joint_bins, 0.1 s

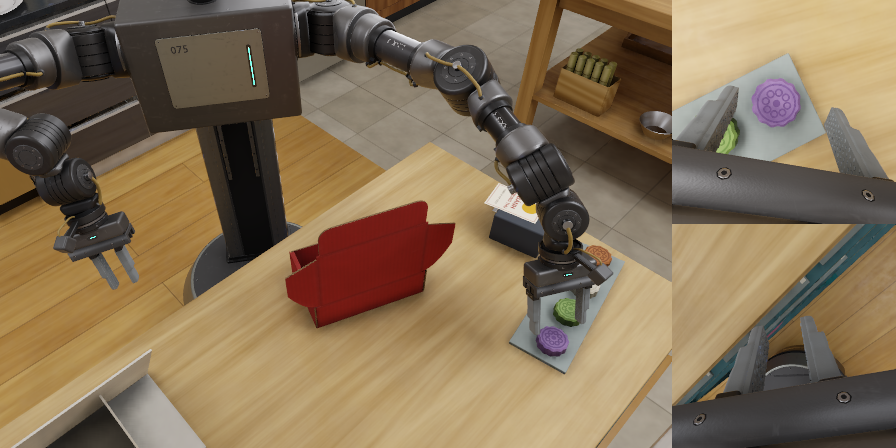R joints 112 41 -115 124 -57 -9 -10, 516 -212 111, 33 21 -92, 5 -98 -21, 30. L joints 100 36 -131 37 -48 27 -69, 733 557 82, 40 4 -92, 8 -100 0, 78. Torso joints 651. Base. Camera 1230 106 938, -68 9 -73, 16 99 -3

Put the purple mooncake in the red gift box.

125 128 127 127 130 125 127 69 116 124 133 114 131 130 123 180 134 128 128 128
